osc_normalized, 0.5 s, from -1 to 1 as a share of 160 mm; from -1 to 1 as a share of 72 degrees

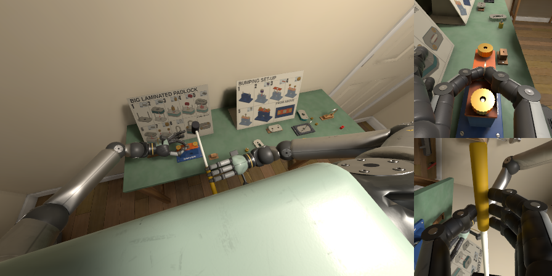R 271 -82 1058, -2 99 -13, -27 11 96, 12, tips 0 -16 145, 23 14 146, 0 14 146, -23 13 146. L 484 -5 952, -1 -95 -30, -100 2 -3, 0, tips 0 9 143, 23 -78 145, 0 -4 144, -23 -78 145. Base. Head -16 58. Camera 120 -20 1600, 50 -15 -85, -28 -96 0

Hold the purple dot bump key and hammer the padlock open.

[0.016, 0.198, -0.159, -0.001, 0.117, 0.032, 1.00, 0.000, 0.000, 0.000, 0.000, 0.000, 0.000, 0.000, 0.000, 0.000, 0.000, 0.000, 0.000, 0.000, 0.000, 0.000, 0.000, 0.000, 0.000, 1.00, 0.000, 0.000, 0.000, 0.000, 0.000, 0.000, 0.000, 0.000, 0.000, 0.000, 0.000, 0.000, 0.000, 0.000, 0.000, 0.000, 0.000]
